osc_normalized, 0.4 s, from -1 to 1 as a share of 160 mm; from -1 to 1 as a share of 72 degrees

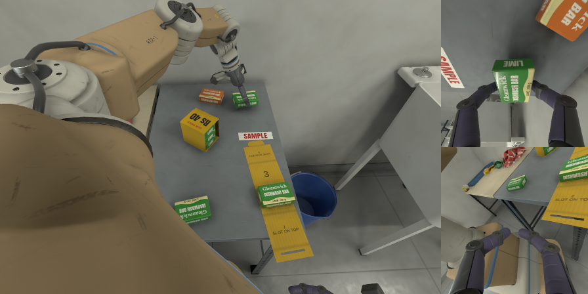R 200 4 863, -38 81 -45, 83 9 -54, 13, tips 0 -15 146, 0 14 147. L 532 534 853, 34 -16 -93, 43 90 0, 52, tips 0 35 146, 0 -34 146. Base. Head 53 51. Camera 67 63 1376, 37 50 -78, 80 -60 0

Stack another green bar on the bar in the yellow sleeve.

[-0.002, 0.000, 0.001, 0.000, 0.000, 0.000, 0.79, 0.000, 0.000, 0.000, 0.000, 0.000, 0.000, -0.254, -0.481, 0.097, -0.002, -0.003, -0.485, 0.41, 0.000, 0.000, 0.000, 0.000, 0.000, 0.000, 0.000, 0.000, 0.000, 0.000, 0.000]
